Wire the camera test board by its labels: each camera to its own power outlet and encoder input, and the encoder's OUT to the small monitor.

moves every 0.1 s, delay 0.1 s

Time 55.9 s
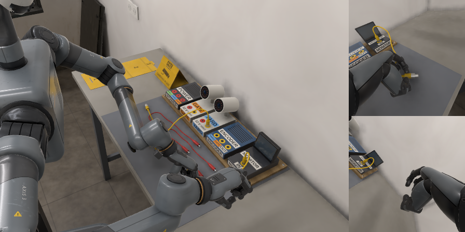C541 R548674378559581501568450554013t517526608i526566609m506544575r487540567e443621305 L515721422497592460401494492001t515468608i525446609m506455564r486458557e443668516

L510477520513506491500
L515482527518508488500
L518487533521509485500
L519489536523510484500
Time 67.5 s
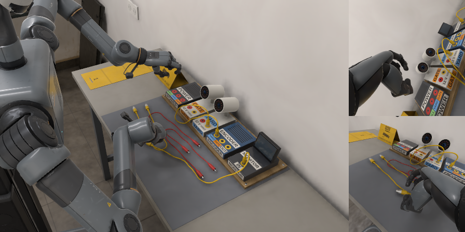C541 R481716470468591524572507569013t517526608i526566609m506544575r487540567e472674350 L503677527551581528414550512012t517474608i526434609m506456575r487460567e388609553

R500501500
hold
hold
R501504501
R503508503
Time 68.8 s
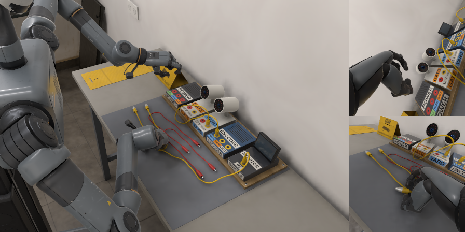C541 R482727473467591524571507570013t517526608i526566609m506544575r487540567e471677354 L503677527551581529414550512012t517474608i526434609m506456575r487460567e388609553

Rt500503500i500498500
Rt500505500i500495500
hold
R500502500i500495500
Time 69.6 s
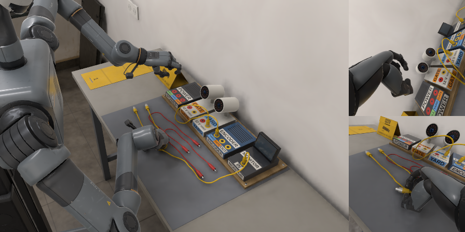C541 R483727473467591524571507570006t518530607i525560609m506544575r487540567e471677354 L503677527551581529414550512012t517474608i526434609m506456575r487460567e388609553

Rt500508497i499491495m500500497r500500498
Rt501514494i499487492r500500497
Rt501515494i499487492m500500497r500500497
Ri499486492m500500497r500500497
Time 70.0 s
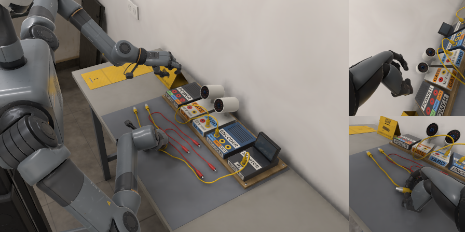C541 R482728473467591524571507570002t518533605i525558608m506544573r487540564e471677354 L503677527551581529414550512012t517474608i526434609m506456575r487460567e388609553

Rm500500497r500500497
Rm500500497r500500497
Rt502512496m500500497r500500497
Ri499486492m500500497
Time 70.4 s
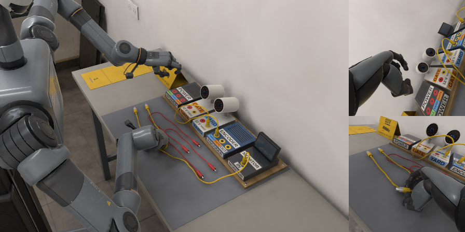C541 R482727473467591524571507570000t517534605i525557609m506544569r487540561e471677354 L503677527551581529414550512012t517474608i526434609m506456575r487460567e388609553

Rm500500497r500501497
hold
R500502499i499485491m500500497
hold
Rm500501498r500501499
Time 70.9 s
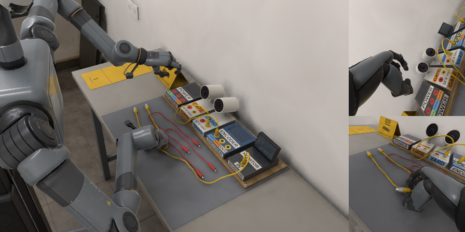C541 R482727473467591524571507570000t517534605i525557609m506544565r487541558e471677354 L503677527551581529414550512012t517474608i526434609m506456575r487460567e388609553

hold
hold
hold
hold
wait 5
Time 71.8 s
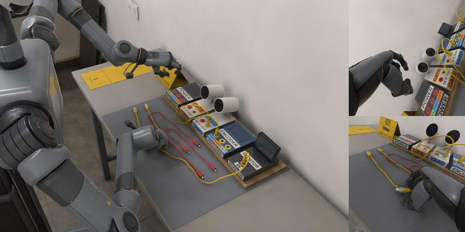C541 R482727473467591524571507570000t517534605i525557609m506545563r487542557e471677354 L503677527551581529414550512012t517474608i526434609m506456575r487460567e388609553

hold
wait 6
R500498499
R500493499
R500483500
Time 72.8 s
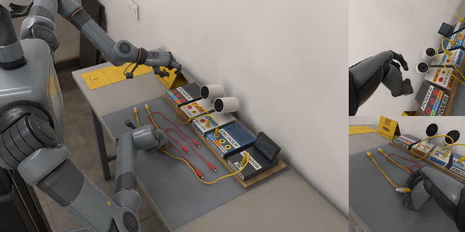C541 R482727473467591524571507570000t516534605i525557609m506545563r487542557e471677354 L503677527551581529414550512012t517474608i526434609m506456575r487460567e388609553

R500475500t503513495i499485491r500501499
R500475500e509490498
R500480500e509491499
R500488500
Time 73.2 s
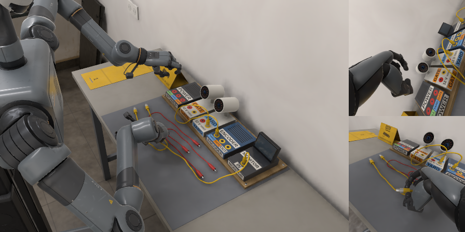C541 R482717473467592524571507570000t515535606i525557609m506545563r486543556e473674353 L503677527551581529414550512012t517474608i526434609m506456575r487460567e388609553

hold
R500499500
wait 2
R505499499500499497500
R511497498499498493500
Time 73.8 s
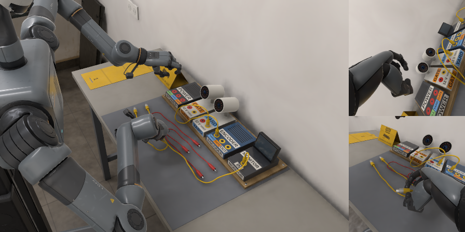C541 R482715473467591524571507570000t515535606i525556609m506545563r486543556e475673353 L503677527551581529414550512012t517474608i526434609m506456575r487460567e388609553

R521494495497497488500
R529492494496495483500
R537490492495494478500
R542489491495493474500
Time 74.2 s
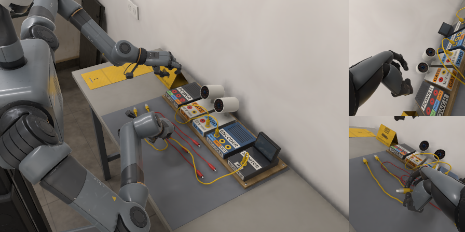C541 R489714472479596520569500573000t515535606i525556609m506545563r486543556e477670353 L503677527551581529414550512012t517474608i526434609m506456575r487460567e388609553

R545488490495492472500
R545488489494492471500e509485495
R545488490494493471500e508486495
R546488490494493472500
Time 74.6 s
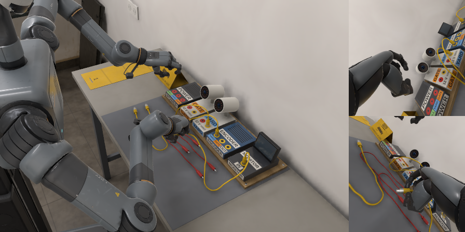C541 R511708468520597512554479581000t515535606i525556609m506545563r486543556e481664351 L504677527551581529414550512012t517474608i526434609m506456575r487460567e388609553

R545489490494492472500
R545489490494492472500
R544490490494493473500
R543491491495493475500
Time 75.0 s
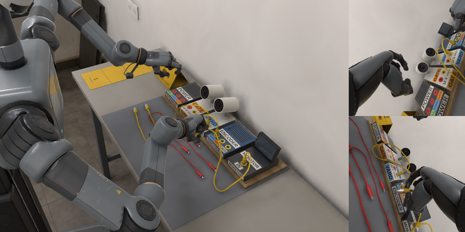C541 R533703464557582509533467589000t515535606i525556609m506545563r486543556e483660349 L504677527551581529414550512012t517474608i526434609m506456575r487460567e388609553

R541494494496494480500e499503503
R538497497497496485500e500504507
R531500500499497490500e501505509
R524502501499498495500e501505509
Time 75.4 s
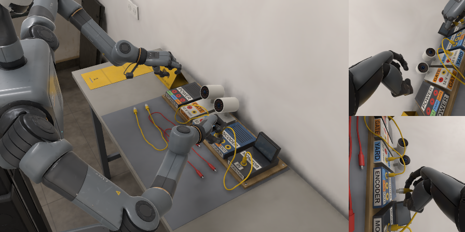C541 R551699461578561510515465593000t515535606i525556609m506545563r486543556e483661351 L504677527551581529414550512012t517474608i526434609m506456575r487460567e388609553

R515502502e501503508
R509501501e501502505
Re501501503
R502500500
